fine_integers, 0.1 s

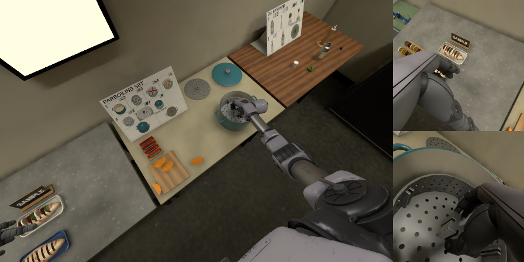R 492 -540 58, 0 0 -100, 98 -18 0, 47, tips 15 16 124, 23 77 125, 5 78 126, -11 40 65, -27 38 59. L 426 385 446, 3 -51 -86, -47 -77 44, 96, tips 15 12 123, 26 -105 124, 5 -106 125, -16 -106 122, -40 -102 103. Base. Head -35 66. Camera 209 -34 933, 33 -23 -91, -57 -82 0
49189,-54013,5837,-24079,-20157,-3,4686,1499,1585,12406,2324,7733,12521,500,7810,12552,-1137,4045,6474,-2714,3802,5880,42602,38466,44555,25444,-6207,2143,9600,1503,1200,12308,2592,-10546,12443,500,-10623,12529,-1612,-10635,12168,-3973,-10205,10317,0,0,0,-6123,11520

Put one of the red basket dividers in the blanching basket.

49191,-54015,6192,-24080,-20157,-3,4689,1504,1599,12408,2314,7704,12517,500,7751,12546,-1156,4047,6498,-2743,3802,5891,42610,38471,44572,25444,-6207,2143,9600,1500,1195,12310,2592,-10540,12445,500,-10616,12531,-1612,-10634,12168,-3972,-10201,10319,0,-15,0,-6116,11518
